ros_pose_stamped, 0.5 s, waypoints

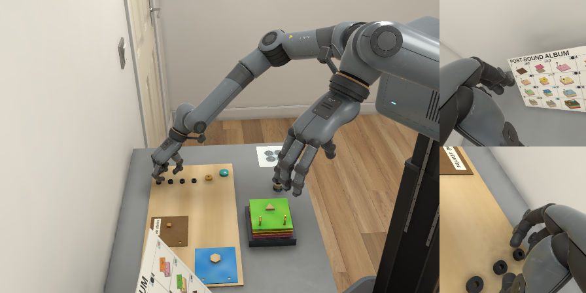R 514 -609 880, -1 2 -100, 100 -10 -1, 20, tips 17 21 108, 26 72 109, 6 44 74, -13 40 67. L 604 59 1367, 0 0 -100, -100 0 0, 96, tips 17 13 122, 29 -106 123, 6 -107 125, -18 -107 121. Base. Camera 1103 476 1858, -49 -66 -58, -79 61 -3
right_pose: {position: {x: 0.5143, y: -0.6094, z: 0.8803}, orientation: {x: -0.740, y: -0.672, z: -0.003, w: 0.009}}
right_gripper: {position: 0.0204}
right_thumb: {thumb_x: 0.0170, thumb_y: 0.0208, thumb_z: 0.1078}
right_index: {index_x: 0.0262, index_y: 0.0715, index_z: 0.1093}
right_middle: {middle_x: 0.0056, middle_y: 0.0438, middle_z: 0.0745}
right_ring: {ring_x: -0.0131, ring_y: 0.0404, ring_z: 0.0665}
left_pose: {position: {x: 0.6044, y: 0.0589, z: 1.3667}, orientation: {x: -0.707, y: 0.707, z: 0.000, w: 0.000}}
left_gripper: {position: 0.0960}
left_thumb: {thumb_x: 0.0169, thumb_y: 0.0126, thumb_z: 0.1220}
left_index: {index_x: 0.0291, index_y: -0.1060, index_z: 0.1235}
left_middle: {middle_x: 0.0056, middle_y: -0.1069, middle_z: 0.1246}
left_ring: {ring_x: -0.0180, ring_y: -0.1070, ring_z: 0.1210}
base: {forward: 0.0000, left: 0.0000, turn_left: 0.000}

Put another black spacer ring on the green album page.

right_pose: {position: {x: 0.5139, y: -0.6091, z: 0.8702}, orientation: {x: -0.741, y: -0.672, z: -0.002, w: 0.007}}
right_gripper: {position: 0.0163}
right_thumb: {thumb_x: 0.0170, thumb_y: 0.0258, thumb_z: 0.1078}
right_index: {index_x: 0.0252, index_y: 0.0665, index_z: 0.1093}
right_middle: {middle_x: 0.0056, middle_y: 0.0438, middle_z: 0.0746}
right_ring: {ring_x: -0.0133, ring_y: 0.0404, ring_z: 0.0658}
left_pose: {position: {x: 0.6037, y: 0.0596, z: 1.3669}, orientation: {x: -0.707, y: 0.707, z: 0.000, w: 0.000}}
